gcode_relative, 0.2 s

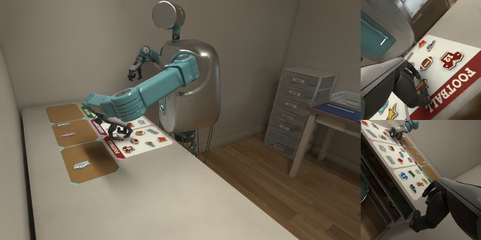R 286 -410 132, 0 0 -100, 76 65 0, 28, tips 16 17 106, 16 77 108, 6 43 74. L 357 180 2, 0 0 -100, 94 35 0, 16, tips 18 -26 106, 18 -68 107, 6 -45 63. Base. Camera 282 1112 535, -20 -89 -41, -98 19 7

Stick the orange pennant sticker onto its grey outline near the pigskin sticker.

T1 G91 G1 X0.0 Y0.0 Z0.0 A0.0 B0.0 C0.0 S27.6
T2 G91 G1 X-3.8 Y-1.3 Z5.5 A0.0 B0.0 C0.0 S17.9
T2 M100 (thumb) -1.0 1.7 0.0
T2 M100 (index) -1.0 -0.4 1.0
T2 M100 (middle) 0.0 1.0 6.1
